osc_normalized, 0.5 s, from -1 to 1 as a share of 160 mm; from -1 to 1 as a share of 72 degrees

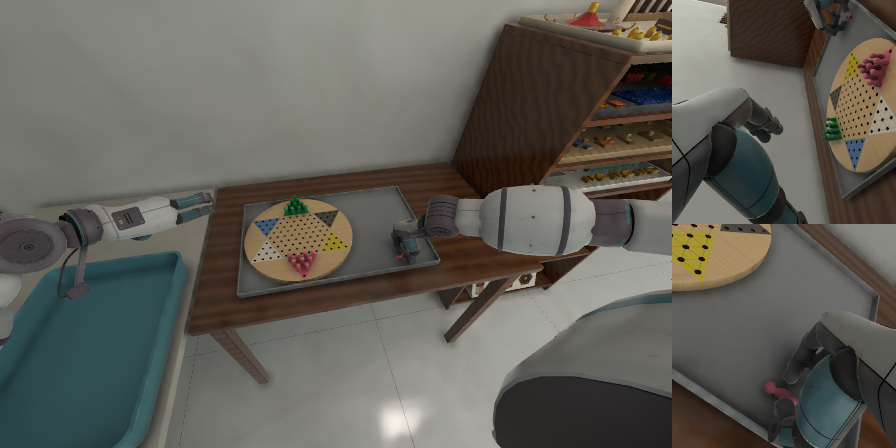R 533 -453 17, -19 4 -98, 97 -17 -19, 9, tips 24 37 133, 26 79 136, 8 55 93. L 731 112 266, 72 -24 -66, 12 97 -22, 119, tips 21 14 152, 30 -130 154, 6 -130 154. Base. Camera 188 -35 685, 62 -30 -73, -44 -90 0

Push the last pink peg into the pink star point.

[-0.001, -0.002, -0.047, 0.000, 0.000, 0.000, 0.84, 0.000, 0.000, 0.000, 0.000, 0.000, 0.000, 0.000, 0.000, 0.000, 0.000, 0.000, 0.000, 0.000, 0.000, 0.000, -1.00, 0.000, 0.000, 0.000, 0.000, 0.000, 0.000, 0.000, 0.000, 0.000, 0.000, 0.000, 0.000]
